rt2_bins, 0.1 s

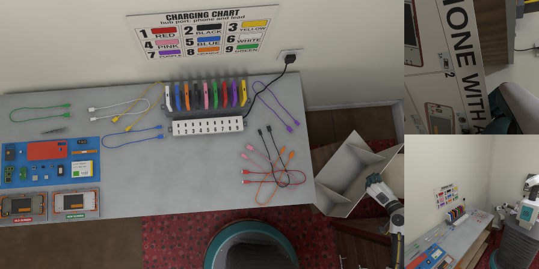R 546 -407 739, 63 -24 -74, 45 89 9, 0, tips 15 39 124, 21 52 125, 4 52 126, -13 55 121, -28 57 108. Base. Camera 456 310 2091, 17 2 -99, 9 -100 -1

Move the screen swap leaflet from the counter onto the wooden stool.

0 128 128 126 128 128 128 254 128 128 128 128 128 128 128 128 128 128 128 128 128 128 128 128 128 128
